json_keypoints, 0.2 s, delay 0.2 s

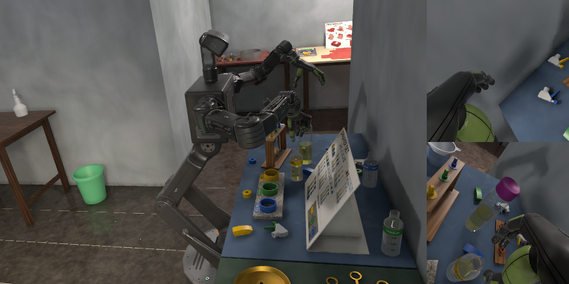R 386 -92 1010, 0 -1 -100, 43 90 -1, 41, tips 15 19 124, 24 75 125, 6 75 125, -10 40 66, -21 39 60. L 450 290 1117, 10 -2 -99, -97 21 -11, 96, tips 15 21 118, 21 -115 119, 4 -115 120, -13 -116 116, -29 -113 96. Base. Camera 392 -1496 1642, -23 88 -41, 97 20 -11
{"right": {"points": [386.2, -91.2, 1130.2, 372.6, -119.6, 1010.4, 399.2, -64.2, 1010.0], "thumb": [14.8, 18.6, 124.0], "index": [24.0, 74.9, 125.2], "middle": [6.2, 75.3, 125.4], "ring": [-9.8, 40.2, 65.9], "little": [-21.5, 38.8, 59.7]}, "left": {"points": [437.3, 292.6, 1236.6, 393.3, 302.0, 1111.1, 506.1, 277.8, 1123.3], "thumb": [15.5, 20.9, 117.9], "index": [20.9, -114.7, 119.1], "middle": [3.7, -115.0, 119.9], "ring": [-12.9, -116.0, 116.0], "little": [-28.5, -113.0, 95.9]}, "base": [0.0, 0.0, 0.000]}

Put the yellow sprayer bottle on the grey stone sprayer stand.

{"right": {"points": [385.1, -91.6, 1106.8, 371.5, -120.1, 987.0, 398.2, -64.6, 986.6], "thumb": [14.9, 18.5, 124.0], "index": [23.3, 75.0, 124.8], "middle": [6.3, 75.5, 124.9], "ring": [-9.9, 40.7, 65.8], "little": [-21.1, 38.6, 59.1]}, "left": {"points": [437.4, 292.6, 1236.5, 393.4, 302.0, 1111.0, 506.2, 277.9, 1123.3], "thumb": [15.3, 21.0, 117.8], "index": [20.9, -114.6, 119.2], "middle": [3.8, -115.4, 119.2], "little": [-28.5, -113.3, 96.4]}, "base": [0.1, 0.0, 0.000]}
